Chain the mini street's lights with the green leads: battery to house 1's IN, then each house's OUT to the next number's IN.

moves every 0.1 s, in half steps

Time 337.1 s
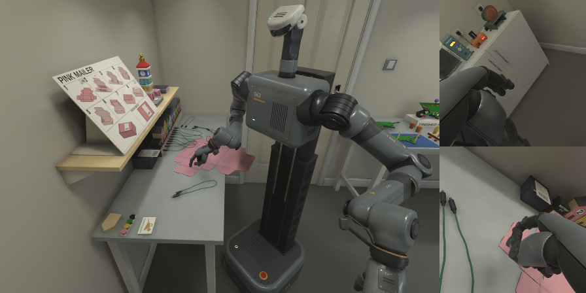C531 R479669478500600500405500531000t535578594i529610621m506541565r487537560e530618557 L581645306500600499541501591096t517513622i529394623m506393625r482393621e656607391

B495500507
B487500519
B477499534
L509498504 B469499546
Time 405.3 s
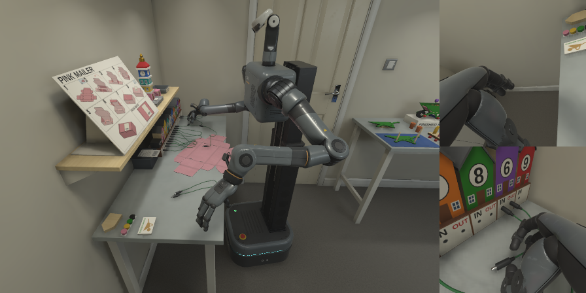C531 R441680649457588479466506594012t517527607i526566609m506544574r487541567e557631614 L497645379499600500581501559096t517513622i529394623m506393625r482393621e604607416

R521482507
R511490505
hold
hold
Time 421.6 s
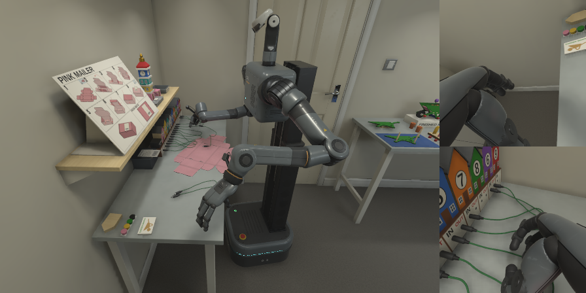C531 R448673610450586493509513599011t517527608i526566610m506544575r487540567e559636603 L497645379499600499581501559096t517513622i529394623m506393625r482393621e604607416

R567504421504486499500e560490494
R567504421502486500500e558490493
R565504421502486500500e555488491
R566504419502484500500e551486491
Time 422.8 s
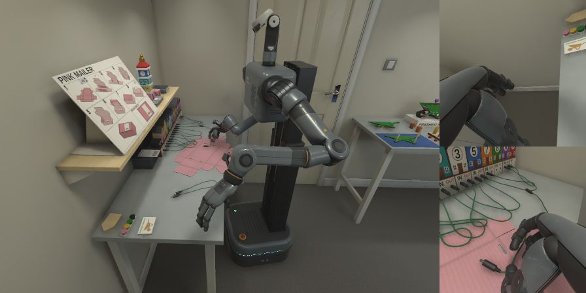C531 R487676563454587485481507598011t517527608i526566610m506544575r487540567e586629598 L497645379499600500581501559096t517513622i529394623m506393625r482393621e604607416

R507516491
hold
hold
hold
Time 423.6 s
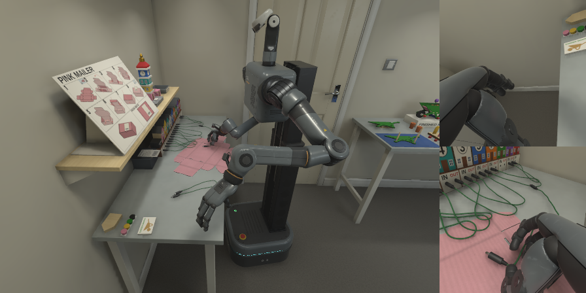C531 R484682561454588484479507598011t517527608i526566610m506544575r487540567e583630597 L497645379499600499581501559096t517513622i529394623m506393625r482393621e604607416

R470530500
R476526501
R488522500
R496520501
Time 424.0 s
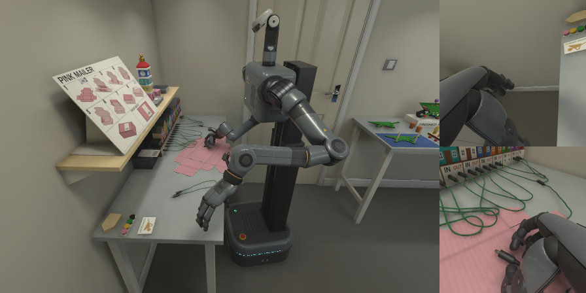C531 R480687561455588484479507598011t517527608i526566610m506544575r487540567e579633595 L497645379499600500581501559096t517513622i529394623m506393625r482393621e604607416

R500514500
R500508500
R500508502
Rt499499501
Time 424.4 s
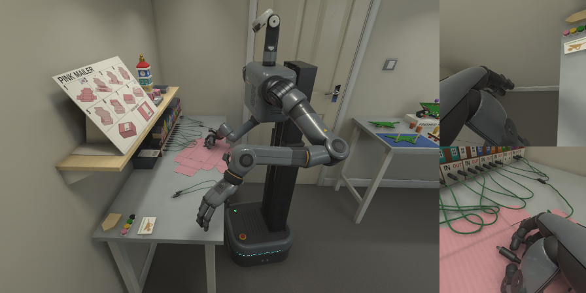C531 R480688561455588484479507597011t518527607i526566609m506544575r487540567e579633595 L497645379499600500581501559096t517513622i529394623m506393625r482393621e604607416

Ri500500499
hold
Rt499498502
R500504502
R501502504i500500501
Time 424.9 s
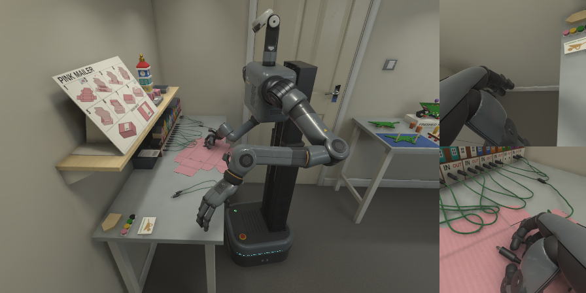C531 R480688561455588483479507597011t518527607i526566608m506544575r487540567e579633595 L497645379499600500581501559096t517513622i529394623m506393625r482393621e604607416

Rt498498502
R500506502
Rt499502501i500497500
Rt499505500i499495499
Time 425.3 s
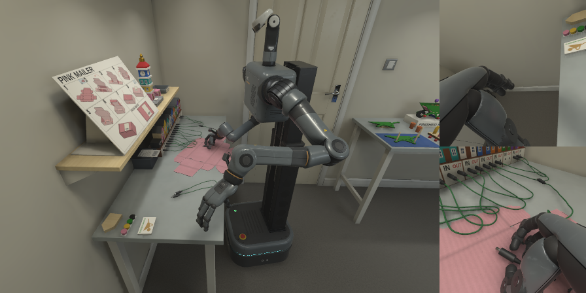C531 R480688561455588484479507597011t518527607i526565609m506544575r487540567e579633595 L497645379499600500581501559096t517513622i529394623m506393625r482393621e604607416

Ri500495499
Rt499504500i499495500
Ri500495500
Ri500495500
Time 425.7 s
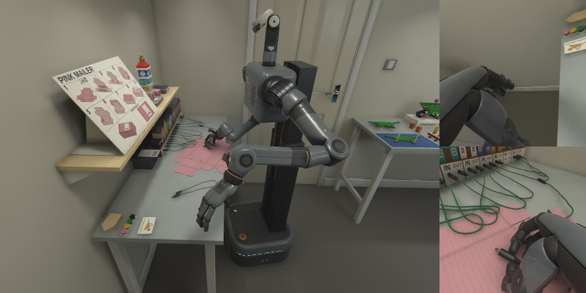C531 R480688561455588483479508597005t518530607i525559609m506544575r487540567e579633595 L497645379499600500581501559096t517513622i529394623m506393625r482393621e604607416

Rt499502501i499495500
Rt499500501i500500501
Rt500501500i500498499m500500499r500500499
Rt500504499i500496497m500500497r500500497
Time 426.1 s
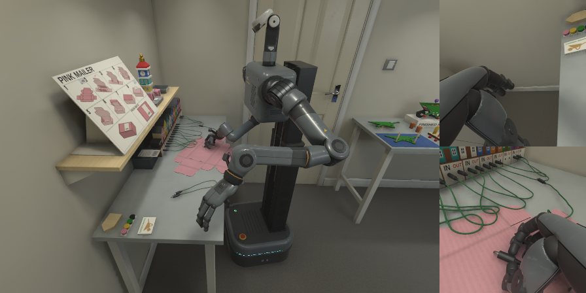C531 R480688561455588484479507597003t518530607i525556609m506544575r487540567e579633595 L497645379499600500581501559096t517513622i529394623m506393625r482393621e604607416

hold
R501502504m500500497r500500497
R501498504i500497499m500500497r500500497e497498506
R500490502m500500497r500500497e497498506
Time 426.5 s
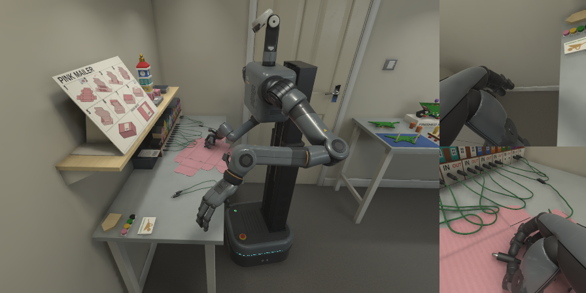C531 R480688561455588484479507598001t518532607i525555608m506544571r487540563e579633596 L497645379499600500581501559096t517513622i529394623m506393625r482393621e604607416

R500482500m500500497r500500497
R500480500m500500497r500501498
R502484500m500500499
R500490500r500501500
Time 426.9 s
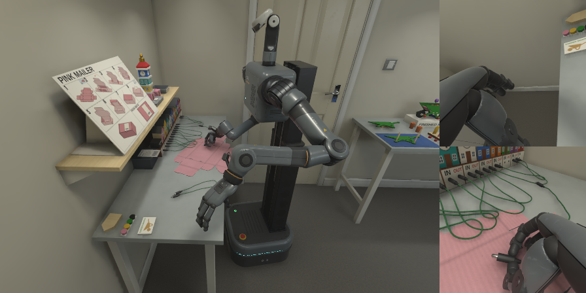C531 R480685561455588484479507598001t517532607i525554608m506544567r487541560e579633596 L497645379499600499581501559096t517513622i529394623m506393625r482393621e604607416

R500496500m500500501r500500501
hold
hold
R498492500t501504499i500496498
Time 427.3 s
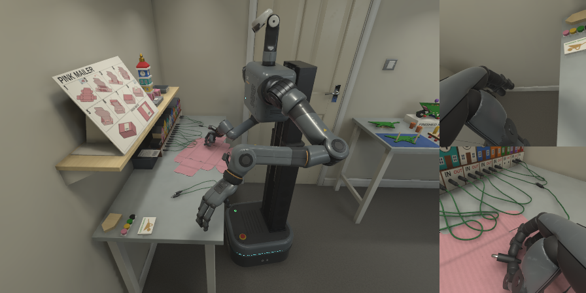C531 R480684561455588484479507598001t517532607i525554608m506544568r487541561e579633596 L497645379499600500581501559096t517513622i529394623m506393625r482393621e604607416

R497482504t501505499i500495498m500500498r500501498
R486476516500502500500m500500497
R474474530500506498500t501505498r500501497
R459478545498508496500i500494497m500500498
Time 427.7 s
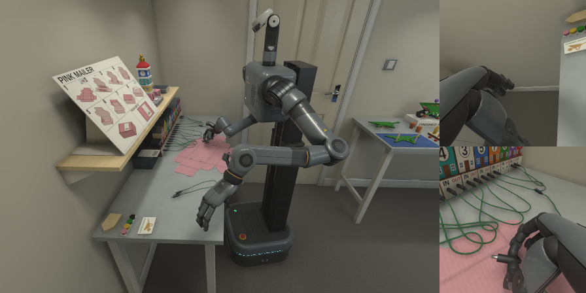C531 R476679566455588485482508598000t517533607i525554609m506544565r487542558e578633596 L497645379499600500581501559096t517513622i529394623m506393625r482393621e604607416

R449482557498510496500e469510508
R444486564498510496500t501505498m500501498r500500499e463512511
R442488568498510498500e461512507
R442488568496512499500t501506498e458512505
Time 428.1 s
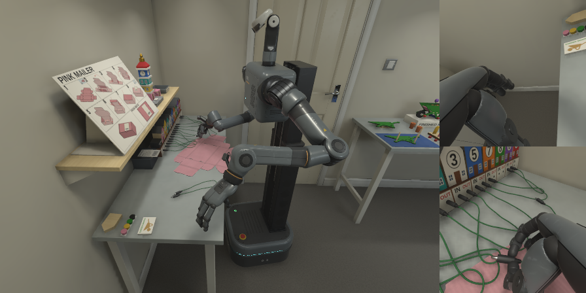C531 R464676580456589486489510599000t517532607i525554609m506545564r486542557e571635597 L497645379499600500581501559096t517513622i529394623m506393625r482393621e604607416

R442488568496512497500e454510506
R444490570498510496500e455508508
R447494573498510498500t502507497i500493496e457504511
R454498582498512498500t502506498i500494497e462502515 L500500500
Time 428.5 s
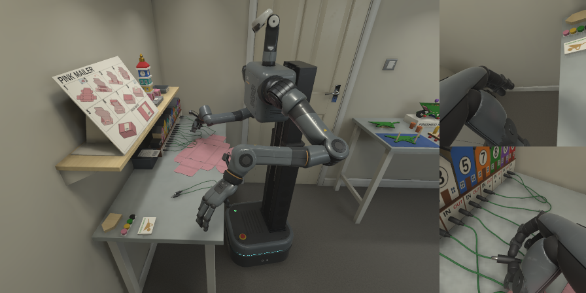C531 R453674595457589487497513599000t516533607i525554609m506545563r486542557e562637599 L497645379499600500581501559096t517513622i529394623m506393625r482393621e604607416

R461500588496512497500t502507497i500493496e466500516
R463504593496512497500t502509497i499492495e466496518
R466506595496512499500t502510496i499491494e466494520
R466508595496512499500t502511496i499490494e465494523
